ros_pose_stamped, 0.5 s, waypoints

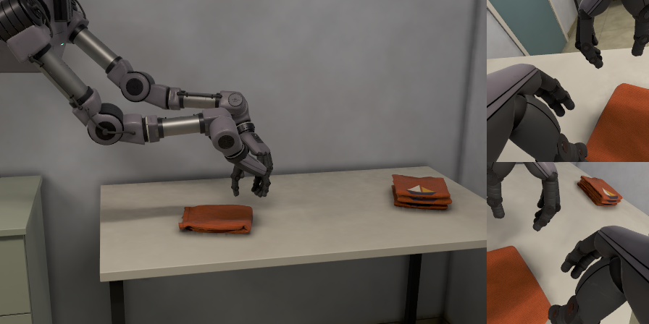R 614 -86 134, -11 17 -98, 90 43 -3, 46, tips 15 16 124, 23 77 125, 5 77 125, -14 78 122, -35 78 110. L 634 49 134, -16 -13 -98, -74 67 3, 46, tips 15 -16 124, 23 -77 126, 5 -78 125, -14 -78 122, -34 -78 109. Base. Camera 501 -1813 730, 6 96 -28, 100 -6 1
right_pose: {position: {x: 0.6139, y: -0.0860, z: 0.1342}, orientation: {x: -0.533, y: -0.839, z: -0.042, w: 0.095}}
right_gripper: {position: 0.0460}
right_thumb: {thumb_x: 0.0152, thumb_y: 0.0161, thumb_z: 0.1243}
right_index: {index_x: 0.0232, index_y: 0.0770, index_z: 0.1255}
right_middle: {middle_x: 0.0050, middle_y: 0.0772, middle_z: 0.1250}
right_ring: {ring_x: -0.0135, ring_y: 0.0779, ring_z: 0.1218}
right_little: {little_x: -0.0346, little_y: 0.0783, little_z: 0.1096}
left_pose: {position: {x: 0.6340, y: 0.0494, z: 0.1338}, orientation: {x: 0.405, y: -0.908, z: 0.026, w: 0.102}}
left_gripper: {position: 0.0460}
left_thumb: {thumb_x: 0.0150, thumb_y: -0.0165, thumb_z: 0.1242}
left_index: {index_x: 0.0232, index_y: -0.0775, index_z: 0.1255}
left_middle: {middle_x: 0.0050, middle_y: -0.0775, middle_z: 0.1252}
left_ring: {ring_x: -0.0135, ring_y: -0.0777, ring_z: 0.1220}
left_little: {little_x: -0.0345, little_y: -0.0775, little_z: 0.1094}
base: {forward: 0.0000, left: 0.0000, turn_left: 0.000}

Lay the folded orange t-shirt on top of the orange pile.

right_pose: {position: {x: 0.6146, y: -0.0825, z: 0.0593}, orientation: {x: -0.537, y: -0.837, z: -0.043, w: 0.095}}
right_gripper: {position: 0.0459}
right_thumb: {thumb_x: 0.0153, thumb_y: 0.0167, thumb_z: 0.1243}
right_index: {index_x: 0.0232, index_y: 0.0768, index_z: 0.1254}
right_middle: {middle_x: 0.0050, middle_y: 0.0767, middle_z: 0.1249}
right_ring: {ring_x: -0.0136, ring_y: 0.0780, ring_z: 0.1218}
right_little: {little_x: -0.0347, little_y: 0.0784, little_z: 0.1095}
left_pose: {position: {x: 0.6328, y: 0.0469, z: 0.0590}, orientation: {x: 0.409, y: -0.906, z: 0.027, w: 0.102}}
left_gripper: {position: 0.0459}
left_thumb: {thumb_x: 0.0151, thumb_y: -0.0170, thumb_z: 0.1242}
left_index: {index_x: 0.0232, index_y: -0.0767, index_z: 0.1255}
left_middle: {middle_x: 0.0050, middle_y: -0.0768, middle_z: 0.1251}
left_ring: {ring_x: -0.0136, ring_y: -0.0777, ring_z: 0.1220}
left_little: {little_x: -0.0344, little_y: -0.0777, little_z: 0.1094}
base: {forward: 0.0001, left: 0.0001, turn_left: 0.000}
